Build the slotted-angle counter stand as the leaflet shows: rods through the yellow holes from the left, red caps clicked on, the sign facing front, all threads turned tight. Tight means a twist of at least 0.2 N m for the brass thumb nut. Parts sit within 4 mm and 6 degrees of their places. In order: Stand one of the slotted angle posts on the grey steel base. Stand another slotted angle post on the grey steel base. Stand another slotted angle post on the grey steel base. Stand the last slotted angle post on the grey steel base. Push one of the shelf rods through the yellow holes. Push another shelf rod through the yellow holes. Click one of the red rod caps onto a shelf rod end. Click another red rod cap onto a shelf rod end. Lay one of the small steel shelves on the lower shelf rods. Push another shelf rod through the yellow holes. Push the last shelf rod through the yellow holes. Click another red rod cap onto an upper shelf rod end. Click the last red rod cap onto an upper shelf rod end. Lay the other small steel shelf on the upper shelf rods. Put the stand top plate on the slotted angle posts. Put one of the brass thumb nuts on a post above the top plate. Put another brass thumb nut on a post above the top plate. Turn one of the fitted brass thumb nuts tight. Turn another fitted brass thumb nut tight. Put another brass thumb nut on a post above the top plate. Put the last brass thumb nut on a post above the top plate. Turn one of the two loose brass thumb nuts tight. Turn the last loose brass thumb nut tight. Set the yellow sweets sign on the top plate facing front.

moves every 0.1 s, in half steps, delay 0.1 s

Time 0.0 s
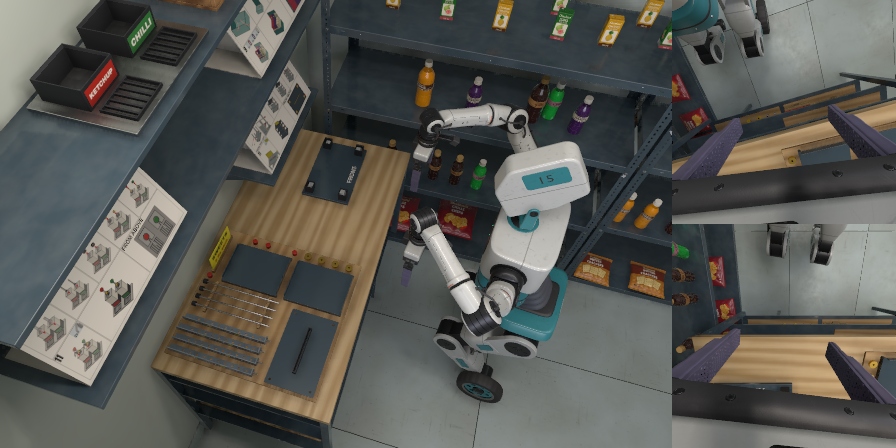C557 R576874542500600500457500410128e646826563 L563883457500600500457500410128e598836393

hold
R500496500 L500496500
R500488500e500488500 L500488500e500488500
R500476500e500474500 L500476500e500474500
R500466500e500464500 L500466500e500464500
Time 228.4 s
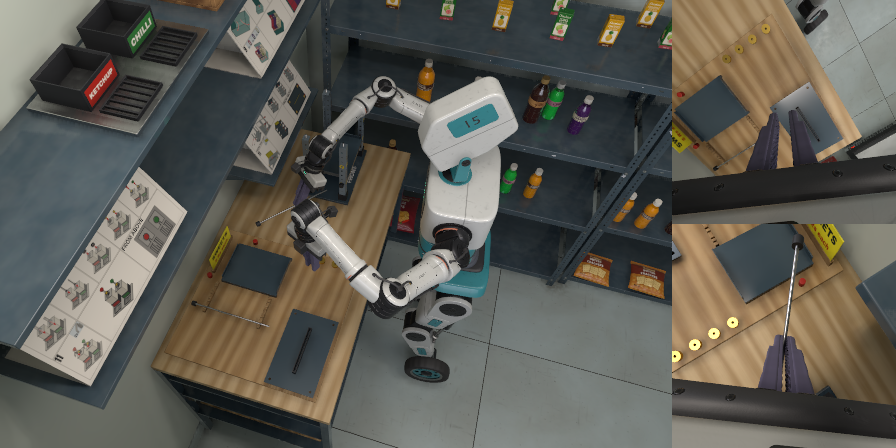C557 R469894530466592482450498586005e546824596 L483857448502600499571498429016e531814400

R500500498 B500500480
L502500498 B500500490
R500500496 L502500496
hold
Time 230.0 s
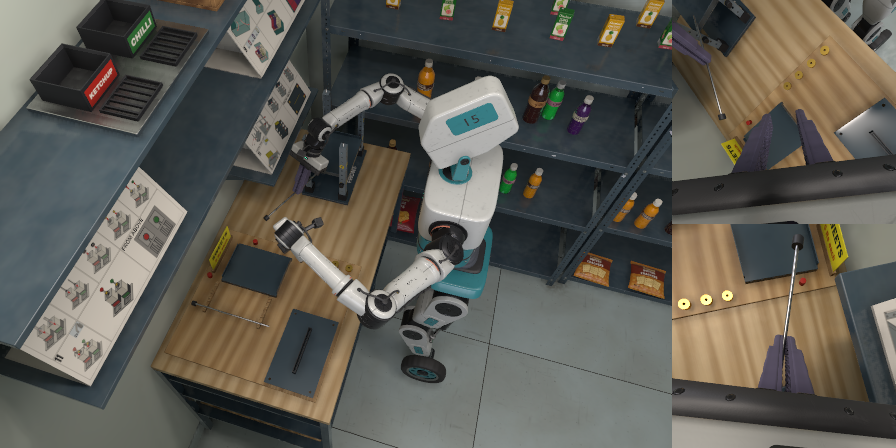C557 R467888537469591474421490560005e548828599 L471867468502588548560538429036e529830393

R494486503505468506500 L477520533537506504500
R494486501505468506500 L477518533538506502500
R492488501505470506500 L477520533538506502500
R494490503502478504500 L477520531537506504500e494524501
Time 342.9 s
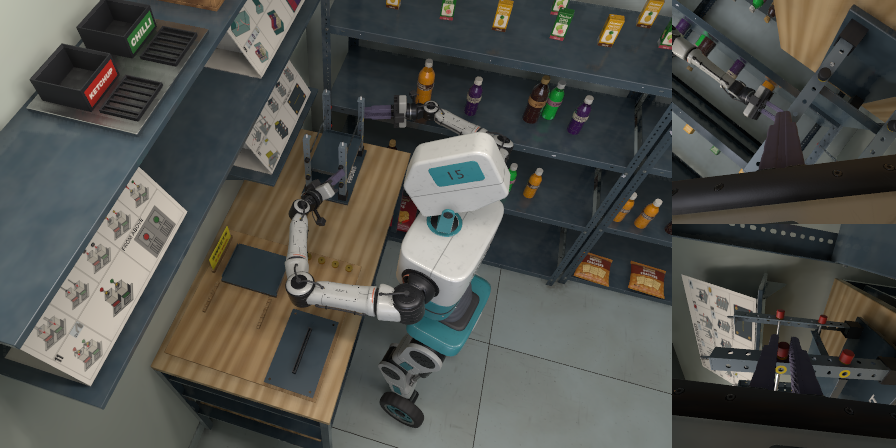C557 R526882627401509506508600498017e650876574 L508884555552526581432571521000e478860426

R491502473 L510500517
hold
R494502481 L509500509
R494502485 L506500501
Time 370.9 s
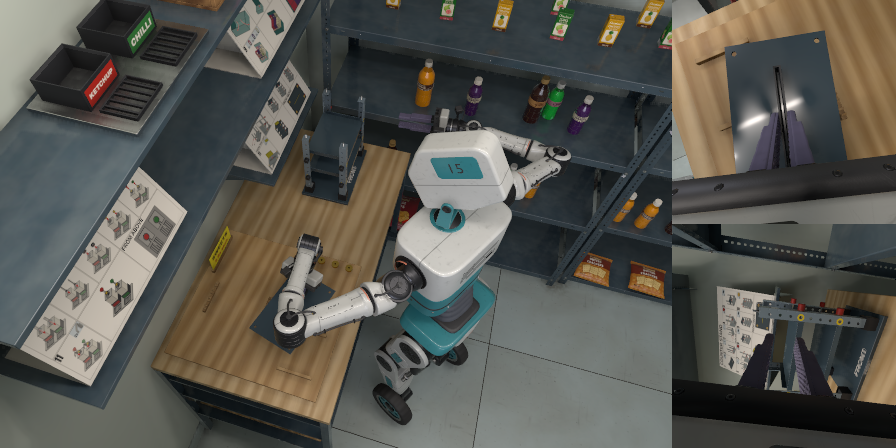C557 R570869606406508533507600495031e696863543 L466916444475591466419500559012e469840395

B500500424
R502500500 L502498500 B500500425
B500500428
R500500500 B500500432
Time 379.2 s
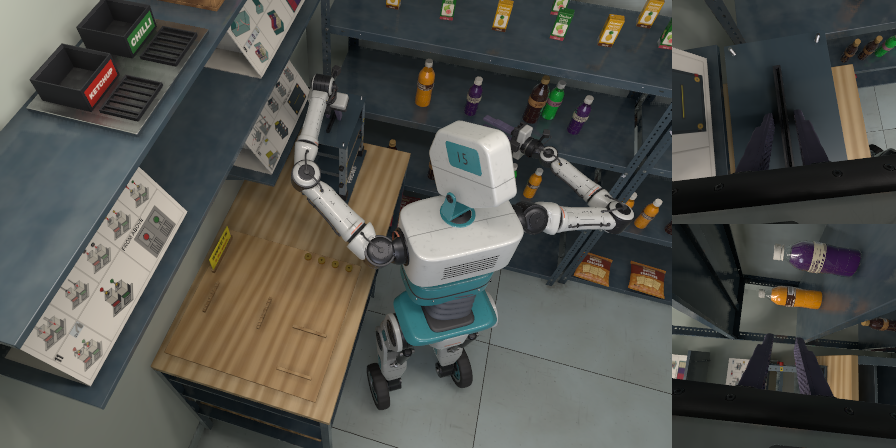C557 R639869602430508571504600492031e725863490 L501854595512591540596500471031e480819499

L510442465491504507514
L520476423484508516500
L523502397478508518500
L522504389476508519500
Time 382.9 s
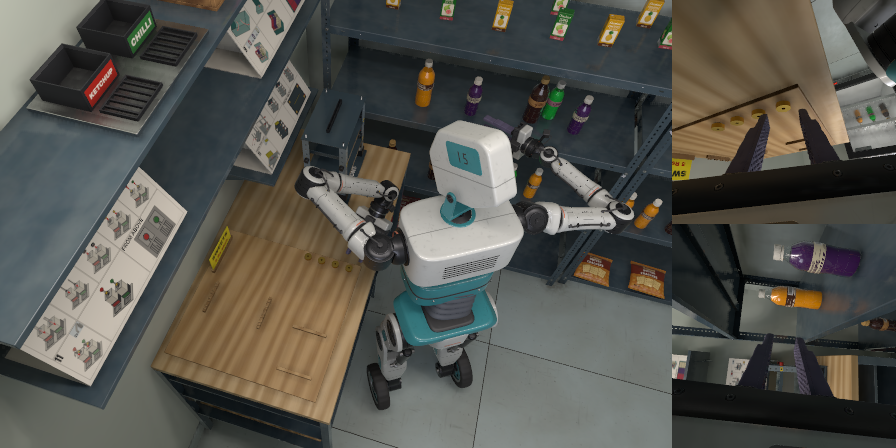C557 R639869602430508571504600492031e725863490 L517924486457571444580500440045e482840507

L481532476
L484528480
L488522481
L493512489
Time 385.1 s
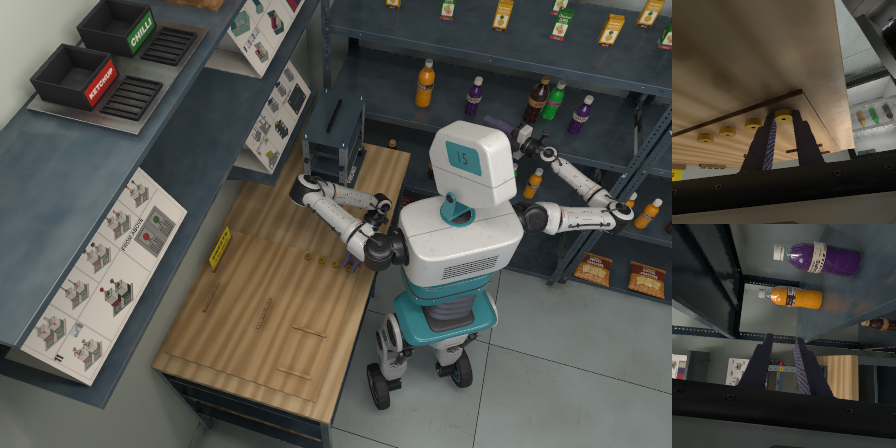C557 R639869602430508571504600492031e725863490 L512930481457571444579500439024e478842504

L500432554504522500500
L503444584504532500500e537454526
L508446600506534497500e545450527
L512446599508534495500e542436518
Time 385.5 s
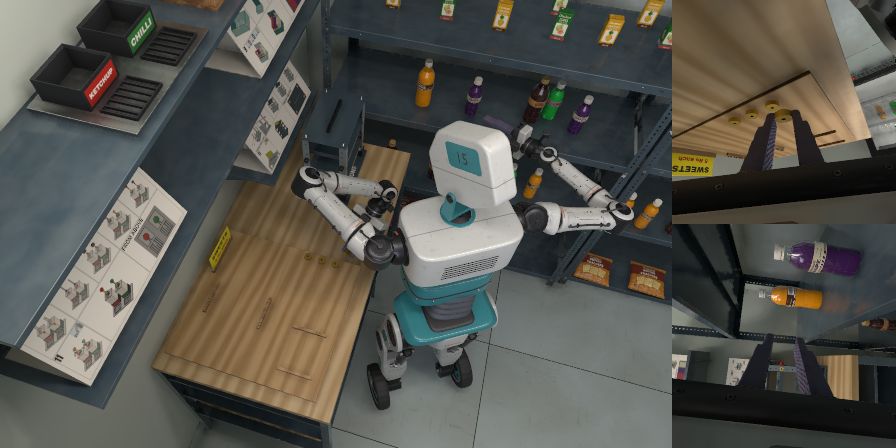C557 R639869602430508571504600492031e725863490 L513916496449573455567501426024e484831507

L514446597510534495500e537436510
L514444597511534493500e536436502
L512442593511534491500e529436491
L507440590511534491500e512450483
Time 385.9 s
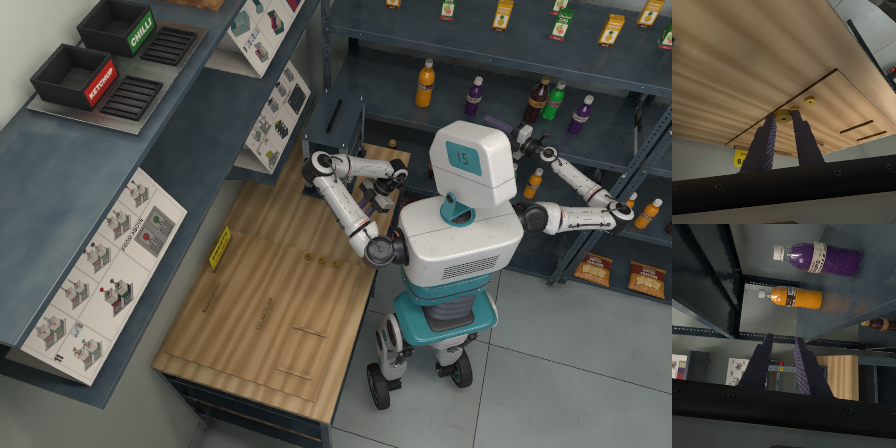C557 R639869602430508571504600492031e725863490 L516903517444579475546504411024e492817508

L511438585511534489500e504464481
L517436581511534489500e508456479
L516436579511534493500e516450478
L515436581512536499500e516462484
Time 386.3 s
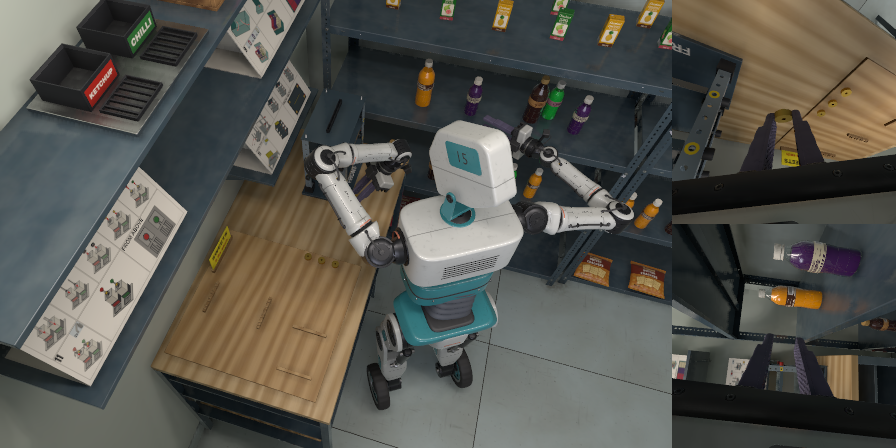C557 R639869602430508571504600492031e725863490 L519889536447584496521509403024e494807503

L513434583512536501500e513476489
L513428581508536503500e513478491
L512422577506536503500e513478493
L510418575507534505500e513480493
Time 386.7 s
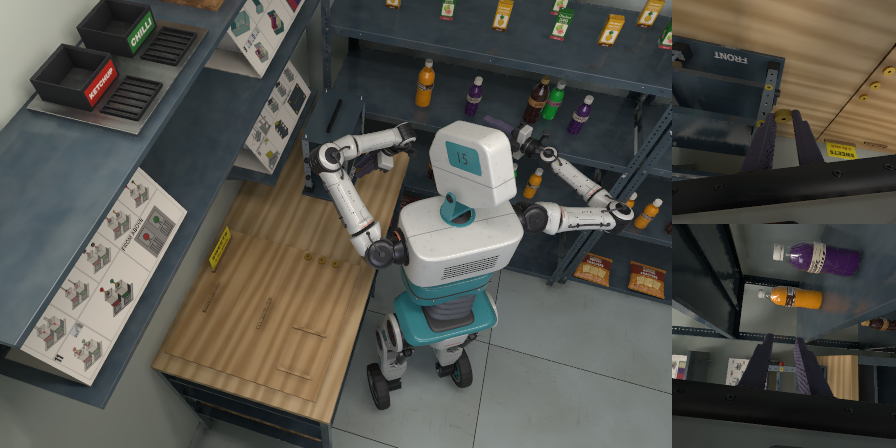C557 R639869602430508571504600492031e725862490 L522873554448584517494516401024e497802501

L504416572505534506500e511482491
L496416573501536508500e509484491
L486420576501536508500
L476428579501536508500
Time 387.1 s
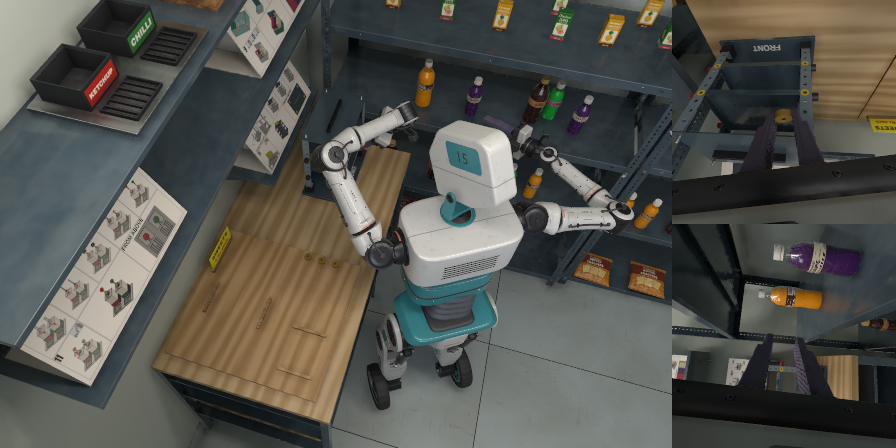C557 R639869602430508571504600492031e725863490 L523855571451581532467516407024e499799500

L467440584501536508500
L459454589501536510500
L451474592501536512500
L445494592501536514500
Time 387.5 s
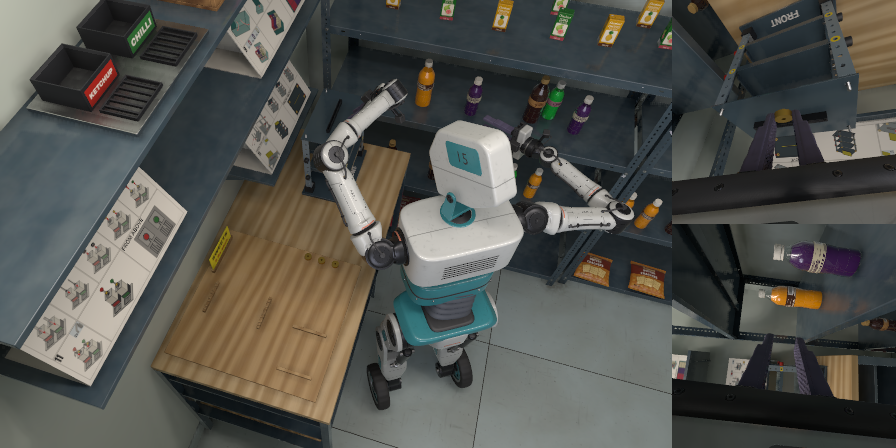C557 R639869602430508571504600492031e725863490 L515842590456578544442513419024e499801502

L441510593501536514500
L443518592501536514500
L447518592503536514500
L452516594503536512500
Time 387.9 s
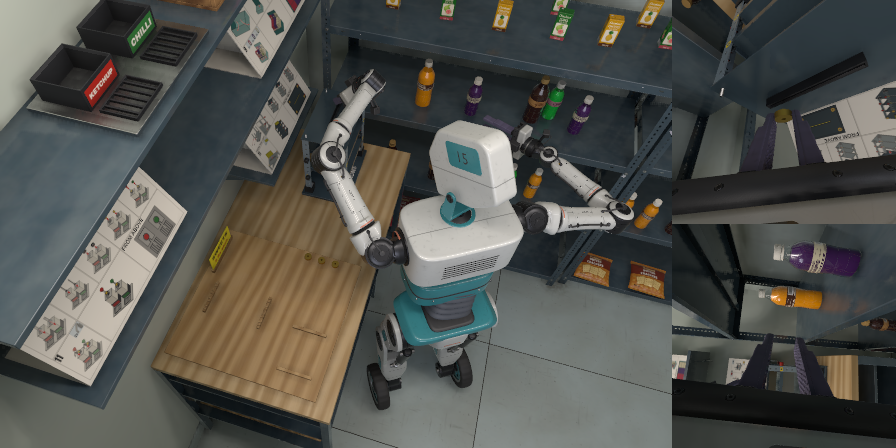C557 R639869602430508571504600492031e725863490 L502844610462574555422506438024e497809506

L456514595501536512500
L463512588503534510500
L480508554503522506500
hold
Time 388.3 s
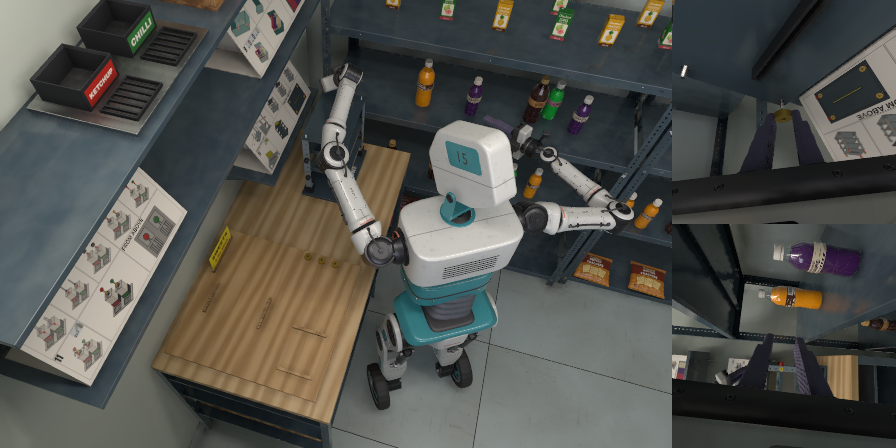C557 R639869602430508571504600492031e725862490 L493847629472572564408500460024e502817514

hold
hold
hold
hold
L502502500
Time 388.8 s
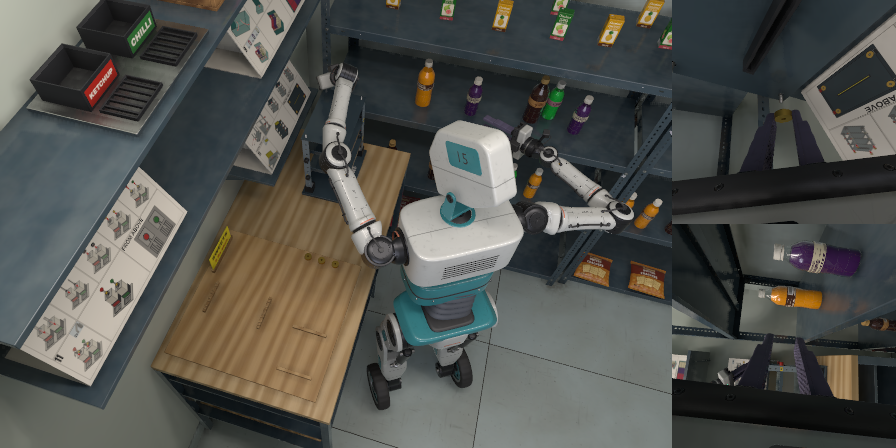C557 R639869602430508571504600492031e725863490 L493847630473571565408500461024e502817514

hold
L500502500
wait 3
L500506502
L500512502
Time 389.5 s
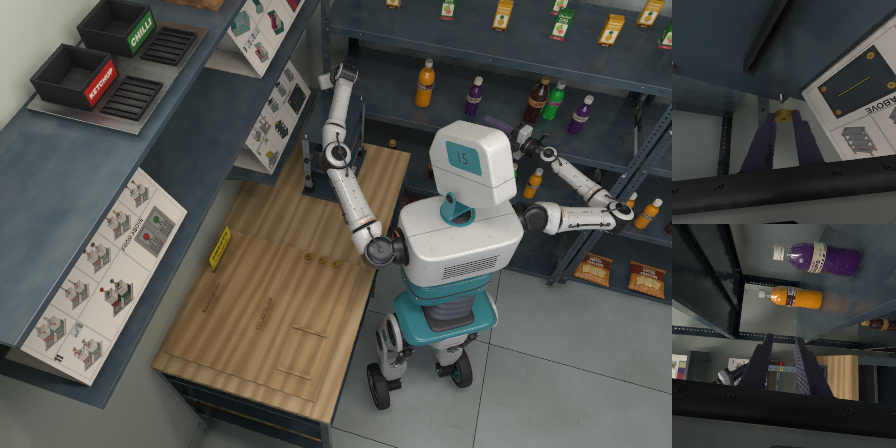C557 R639869602430508571504600492031e725863490 L493847630473571565408500461024e502818514

L500514502
L500512500
L500512500
L500512500
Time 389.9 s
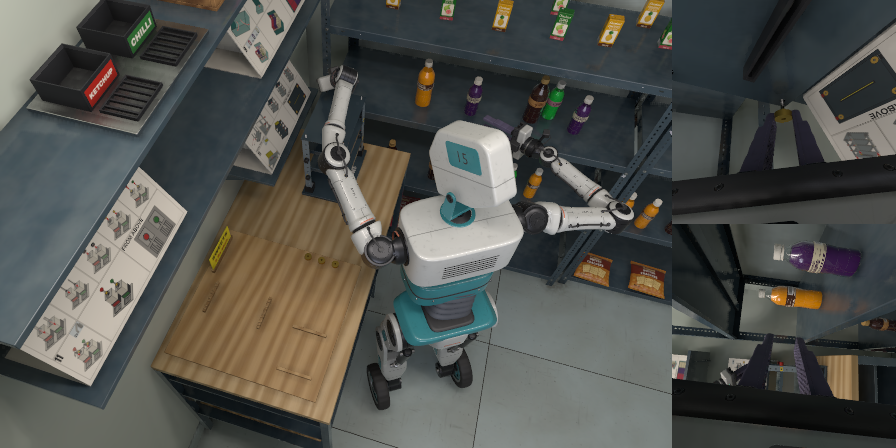C557 R639869602430508571504600492031e725863490 L493850630473571565408500461024e501819514

hold
hold
hold
hold
hold
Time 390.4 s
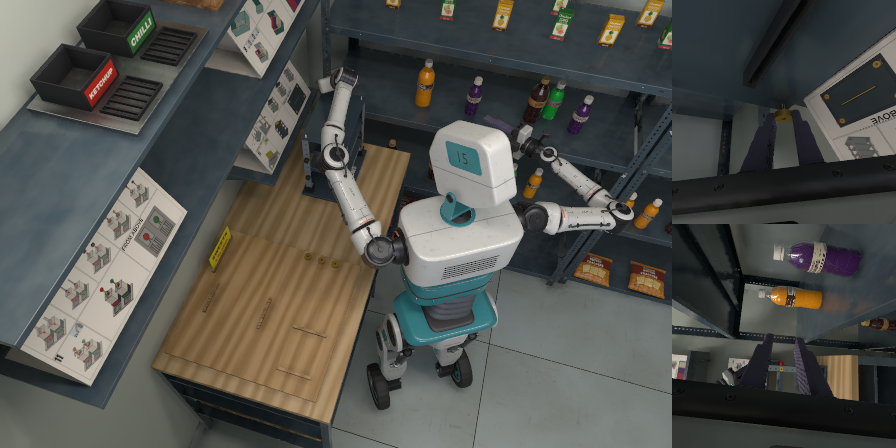C557 R639869602430508571504600492031e725863490 L493851631473571565408500461024e500819514

hold
L500498500
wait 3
L500504500
L500508500502500500514
L498508500
L498504498500500500500
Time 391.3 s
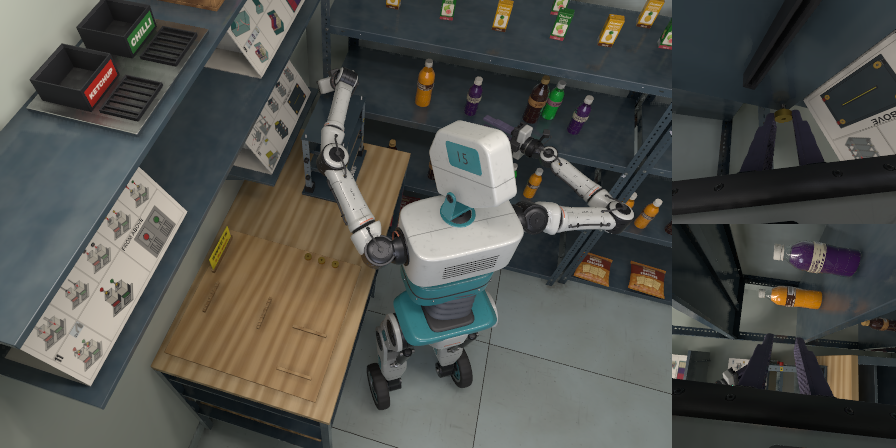C557 R639869602430508571504600492031e725863490 L493852631473571565408500461024e499819514

hold
L502498498
L507484487
L511470473
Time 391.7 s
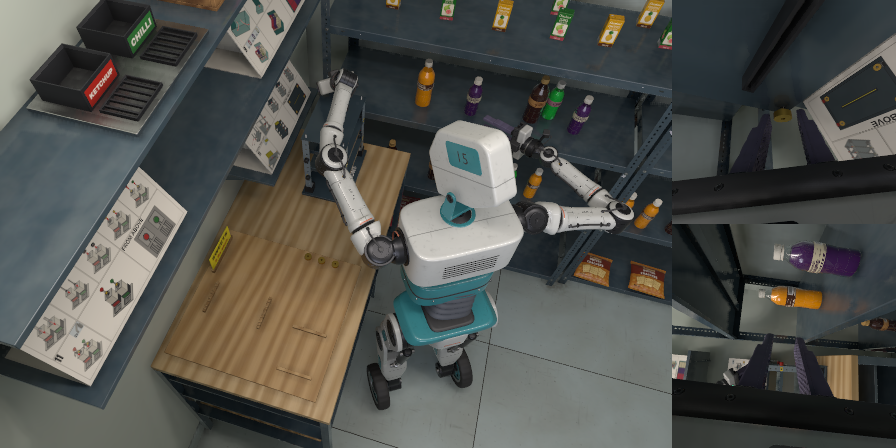C557 R639869602430508571504600492031e725863490 L493852630473571565408500461038e498818513

L515462466
L513468468
L508482481
hold
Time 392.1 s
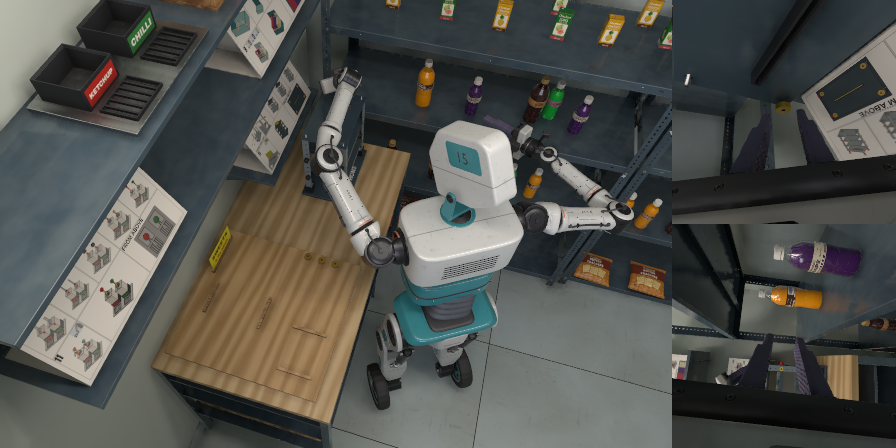C557 R639869601430508571504600492031e725863490 L496845623473570566408500461038e495814508

hold
L500500502
hold
B499500500
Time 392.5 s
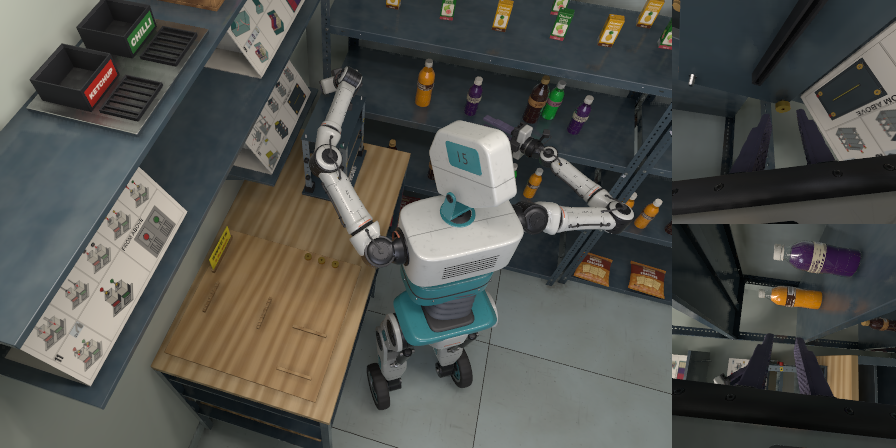C557 R639869602430508571504600492031e725863490 L496845623473571565408500461038e495814508

B492500500
B478500500
B463500501
B452500501
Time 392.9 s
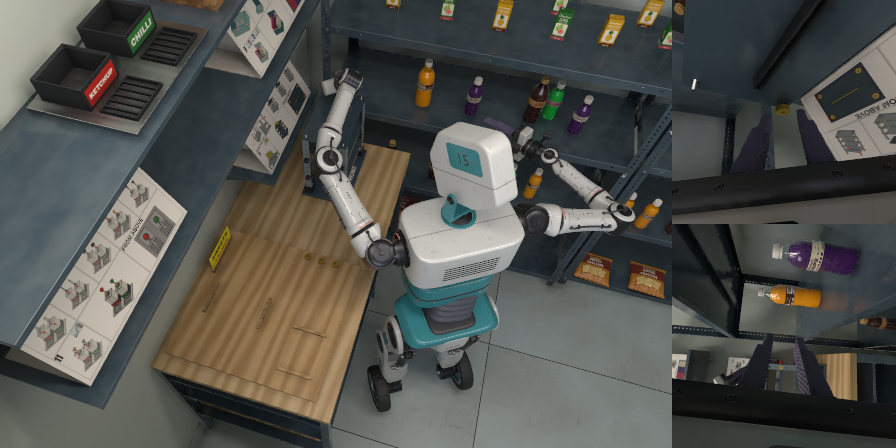C557 R640870596430509570504600492031e728863481 L497846618473571565408500461038e497814500

B445500500
B444500500
B449500500
B458500500
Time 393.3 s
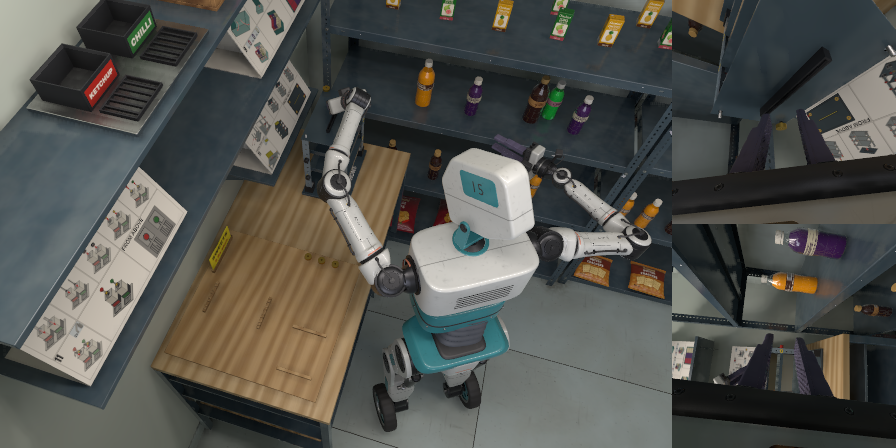C557 R647869572430508570504600493031e734863458 L503844593473571565408500461038e503814476

B470500500
B485500501
hold
hold
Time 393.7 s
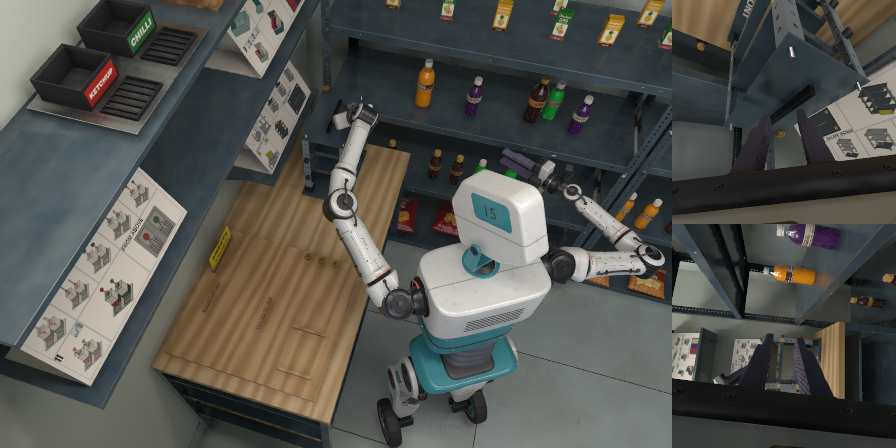C557 R649869561430508570504600493031e736863450 L506844582472570565408500461038e505814468

hold
hold
hold
hold
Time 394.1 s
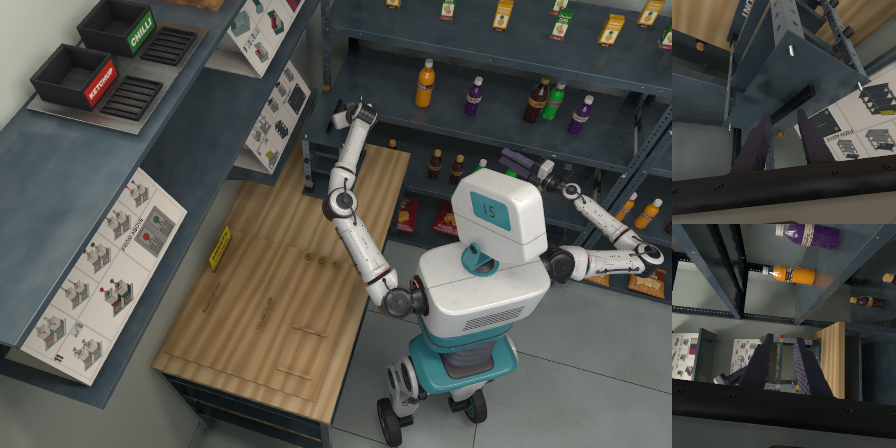C557 R649869562429508570504600492031e736863450 L506845583473571565408500461038e505814468

L500500498500498498500
L497496486503488490500
L495492476504476481500
L493490471504470477500
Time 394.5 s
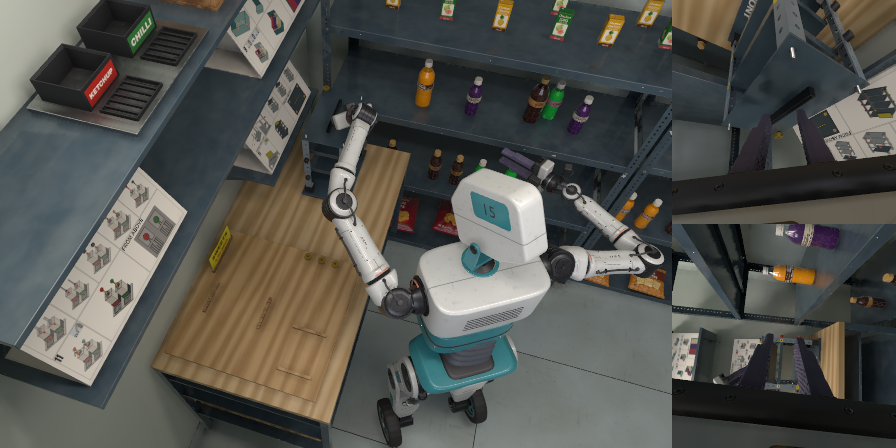C557 R649869562429508570504600492031e736863450 L505844581472571564411506455038e504813467

L495492470506470477500
L495494470506472477500
L495496470506472477500
L495498470506470477500
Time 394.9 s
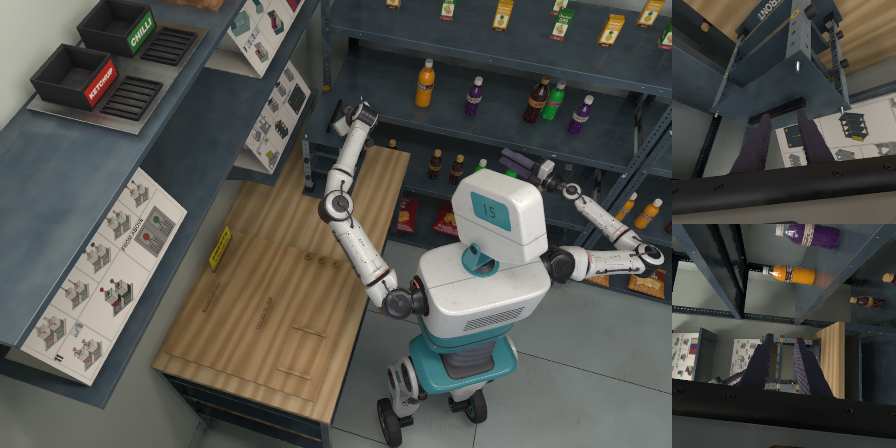C557 R649869562429508570504600492031e736863450 L504842574471574561426523437038e501811463

L495502470504470477500
L495506470504470477500
L495512470504470479506
L493516471506470479500
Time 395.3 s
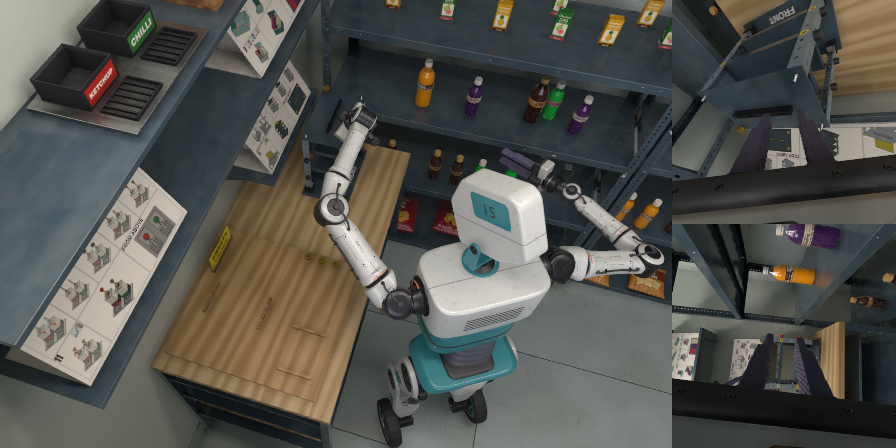C557 R649869562429508570504600492031e736863450 L503843568470577557448537423038e498810460

L495520470506470479500
L495522470504470479500
L495522470504470479500
L493524469504468479500
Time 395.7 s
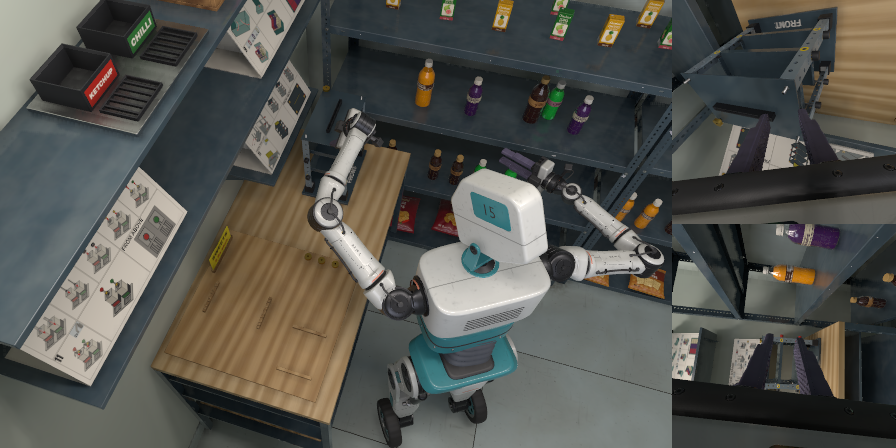C557 R649869562429508570504600492031e736863450 L502848561469579553474546415044e494812457

L495524468504468479500
L495524468504468479500
L495524470504468481500
L495524470504468481500
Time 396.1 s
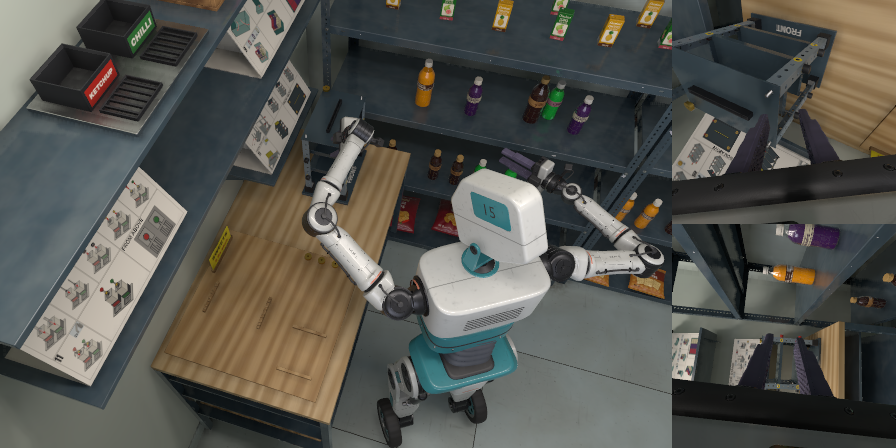C557 R649869562429508570504600492031e736863450 L500853554469582548503552414044e490813454

L495526468504468481500
L495524468504468481500e484504482
L495524470504468481500e486502483
L495524470504468481500e486504485
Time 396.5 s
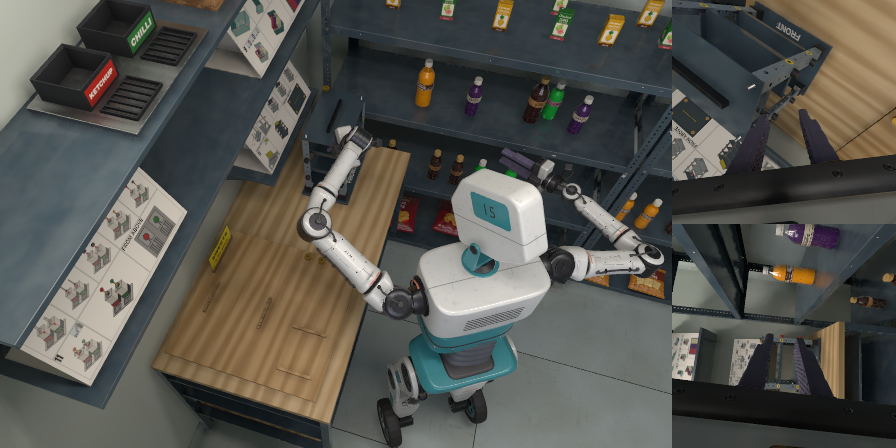C557 R649869562429508570504600492031e736863450 L499858547470585544531552421044e487814450

L495524470504468483500
L495522470504468483500
L495524468504466483500
L495524468504466483500
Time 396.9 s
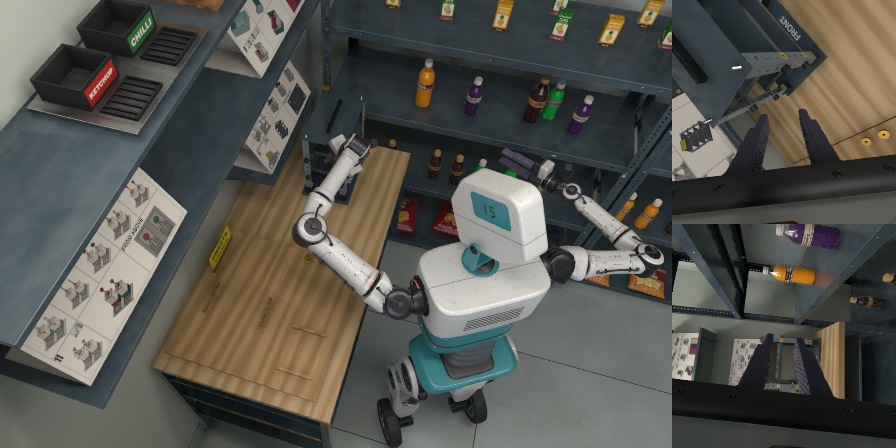C557 R649869562429508570504600492031e736863450 L498864540471587540557549434044e483816447

L495524470502466484500
L495524470502466484500
L495524468503466486500
L495524468503466486500
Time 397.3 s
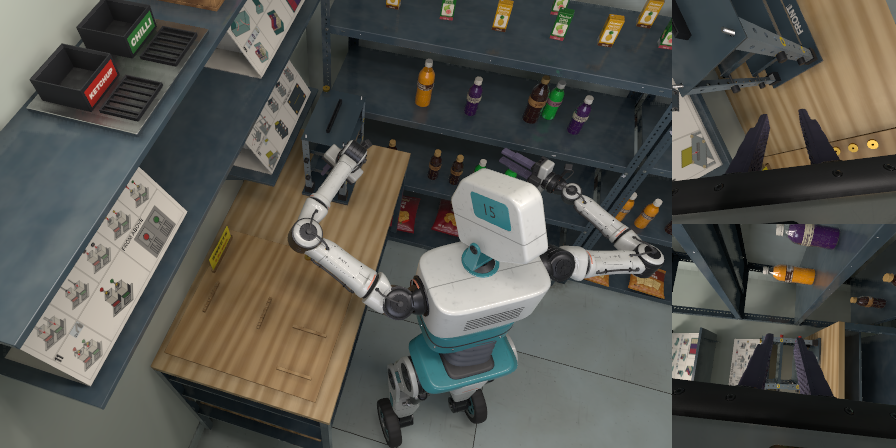C557 R649869562429508570504600492031e736863450 L497869533472590534578542453044e480818444

L497524470504466485500
L497524470503466486500
L495524470503466486500
L495522470503466486500
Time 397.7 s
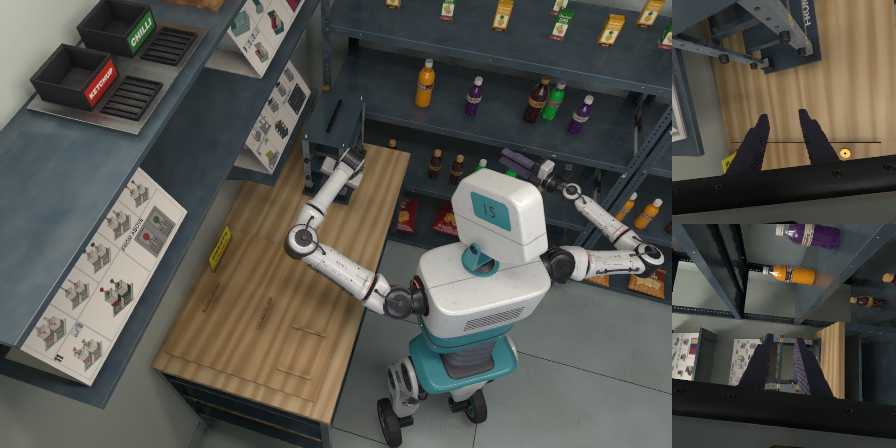C557 R649869562429508570504600492031e736863450 L496874527473592529591534477044e478821441

L495522468503466488500e492504483
L495524468503466488500
L495524470503464488500
L497524470501464488500
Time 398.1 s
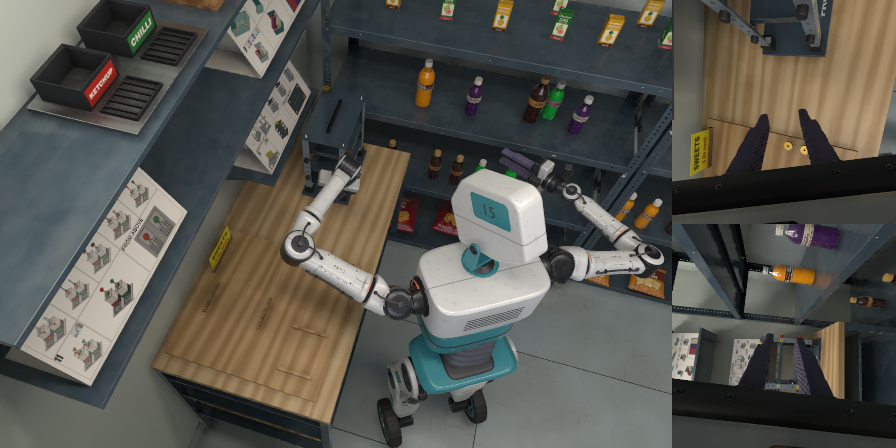C557 R649869562429508570504600492031e736863450 L494880520475594525597524504044e475823437

L495524470501464488500
L495522470501466488500
L497522468501466490500
L497524468501464490500
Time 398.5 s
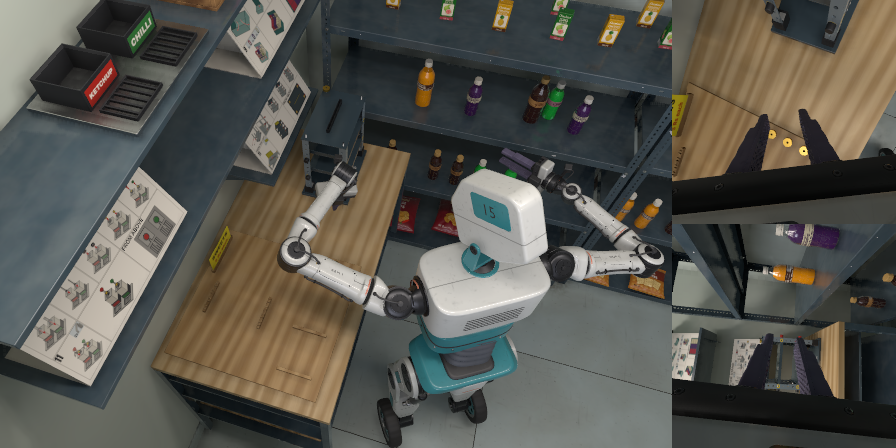C557 R649869562429508570504600492031e736863450 L493885513478596520594515530044e473826433

L495526468501464490500
L495530470499464490500
L497532470499464490500e492508483
L497536470501464490500
